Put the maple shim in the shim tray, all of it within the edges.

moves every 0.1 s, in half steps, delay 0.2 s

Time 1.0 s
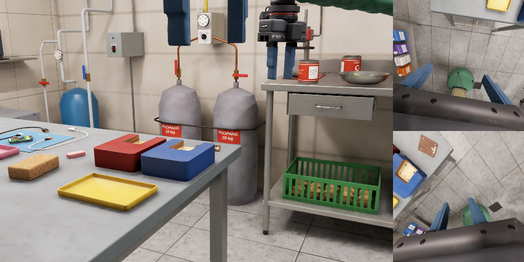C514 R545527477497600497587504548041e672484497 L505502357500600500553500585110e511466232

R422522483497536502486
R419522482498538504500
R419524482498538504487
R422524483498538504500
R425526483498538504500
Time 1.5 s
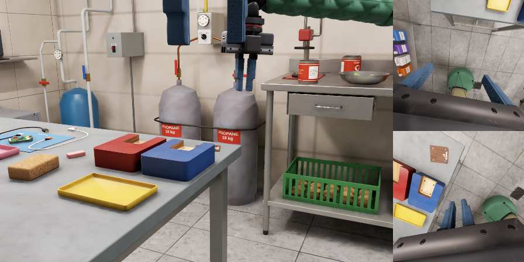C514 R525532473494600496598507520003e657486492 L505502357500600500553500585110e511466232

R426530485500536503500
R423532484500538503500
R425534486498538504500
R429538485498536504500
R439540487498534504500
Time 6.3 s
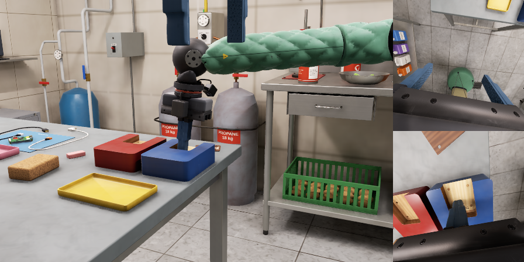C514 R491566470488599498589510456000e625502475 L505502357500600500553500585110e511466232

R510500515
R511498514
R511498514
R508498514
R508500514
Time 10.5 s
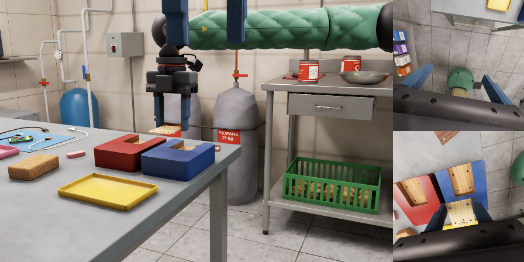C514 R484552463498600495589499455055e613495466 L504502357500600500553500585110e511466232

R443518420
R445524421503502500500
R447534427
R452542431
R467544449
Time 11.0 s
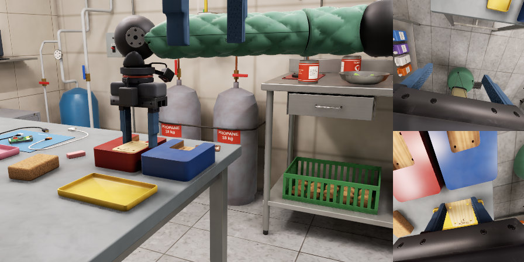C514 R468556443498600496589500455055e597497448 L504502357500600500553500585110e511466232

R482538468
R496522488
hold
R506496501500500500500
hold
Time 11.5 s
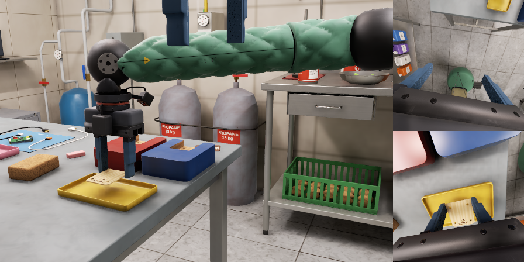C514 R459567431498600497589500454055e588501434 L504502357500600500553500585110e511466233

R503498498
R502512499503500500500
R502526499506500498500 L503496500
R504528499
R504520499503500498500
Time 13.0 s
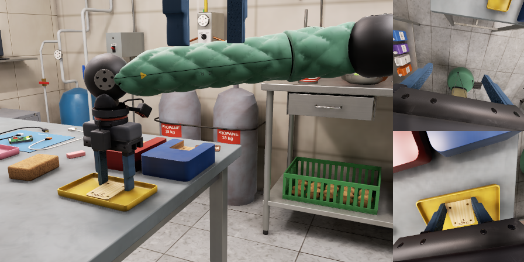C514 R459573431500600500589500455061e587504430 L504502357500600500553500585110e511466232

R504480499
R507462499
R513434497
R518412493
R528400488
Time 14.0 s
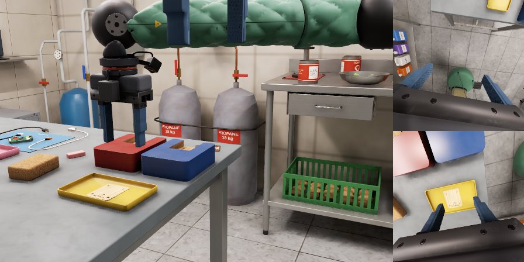C514 R466548428500600501589501455065e593491443 L505502357500600500553500585110e511466232

hold
R504498499
hold
hold
hold
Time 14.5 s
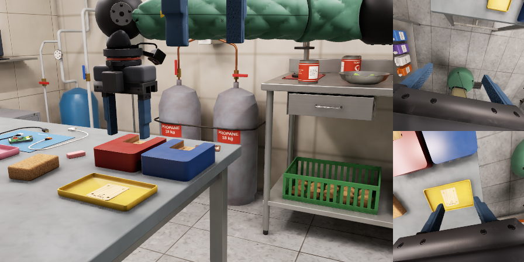C514 R468546426500600500589500455065e595490444 L504502357500600500553500585110e511466232

hold
hold
R503496500
hold
hold
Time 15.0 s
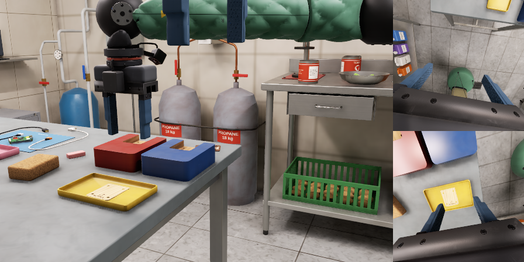C514 R468546426500600500589500455065e595490444 L504502357500600500553500585110e511466232

hold
hold
hold
hold
hold
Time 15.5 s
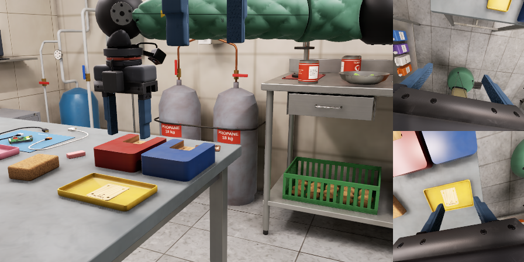C514 R468545426500600500589500455065e595490444 L504502357500600500553500585110e511466232

done
